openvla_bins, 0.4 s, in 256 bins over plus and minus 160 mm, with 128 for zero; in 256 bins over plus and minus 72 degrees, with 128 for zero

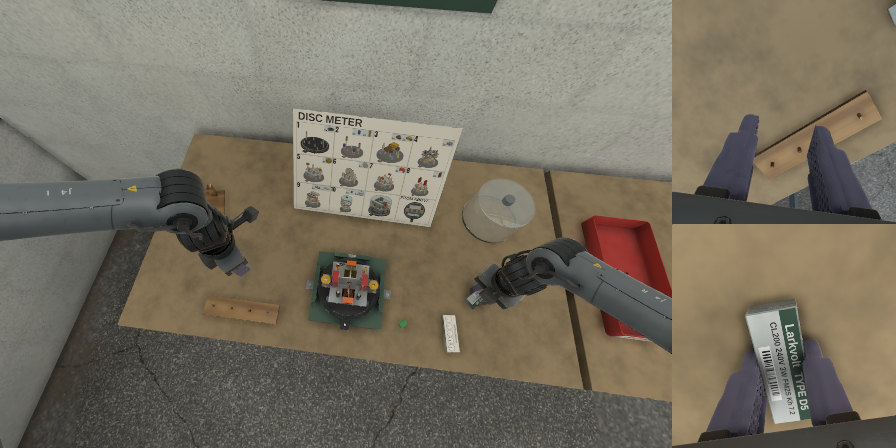R 395 190 815, 0 40 92, 60 73 -32, 31. L -234 92 715, 0 41 91, 62 72 -32, 40. Base. Head 7 66. Camera 837, 0 -41 -91

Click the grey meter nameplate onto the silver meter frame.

118 119 106 128 124 119 58 128 128 128 128 128 128 109 128 128 128 128 128
